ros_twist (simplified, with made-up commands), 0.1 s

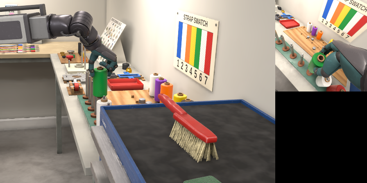R 595 -146 223, -9 26 -96, 96 27 -2, 47, tips 15 14 122, 24 76 123, 7 75 123, -8 29 64, -17 31 57. Base. Camera 332 -1589 589, 26 92 -28, 96 -26 4

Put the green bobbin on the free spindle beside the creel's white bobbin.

twist: {linear: {x: 0.003, y: 0.000, z: -0.169}, angular: {x: 0.00, y: 0.00, z: 0.00}}
gripper: {position: 0.032}
thumb: {thumb_x: 0.000, thumb_y: 0.000, thumb_z: 0.000}
index: {index_x: 0.000, index_y: 0.000, index_z: 0.000}
middle: {middle_x: 0.000, middle_y: 0.000, middle_z: 0.000}
ring: {ring_x: 0.000, ring_y: 0.000, ring_z: 0.000}
little: {little_x: 0.000, little_y: 0.000, little_z: 0.000}
cmd_vel: {linear: {x: 0.000, y: 0.000}, angular: {z: 0.00}}
